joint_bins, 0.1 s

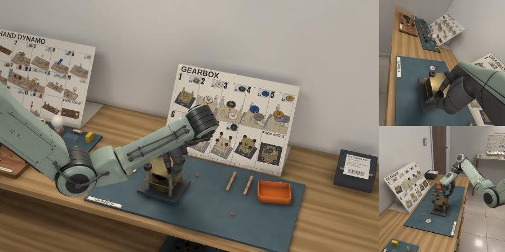R joints 56 31 82 41 -112 -81, 478 -379 988, 1 1 -100, 76 65 2, 9, tips 19 36 148, 21 75 150, 8 54 75, -14 51 68. Torso joints 736. Camera -777 -712 1944, 83 19 -53, 25 -97 4

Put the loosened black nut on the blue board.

128 129 130 128 127 131 0 128 128 128 128 128 128 128 128 128 128 128 128 128
